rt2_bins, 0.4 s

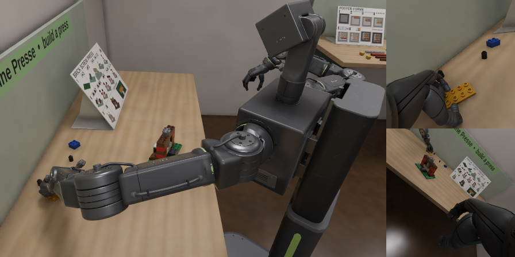R 311 -439 201, 0 0 -100, 82 57 0, 40, tips 13 13 105, 20 65 105, 5 65 105, -9 34 55, -18 33 50. L 609 381 -2, 13 -31 -94, -95 -30 -3, 17, tips 14 -17 90, 14 -58 91, 5 -37 62, -8 -34 56, -18 -33 50. Base. Camera -99 691 737, 44 -70 -56, -81 -58 8

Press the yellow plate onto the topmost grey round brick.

0 128 128 128 128 128 128 129 128 128 128 128 128 128 128 128 128 128 128 128 128 128 128 129 128 136 128 128 128 249 130 120 126 129 136 125 128 128 124 128 128 125 129 128 125 128 128 128
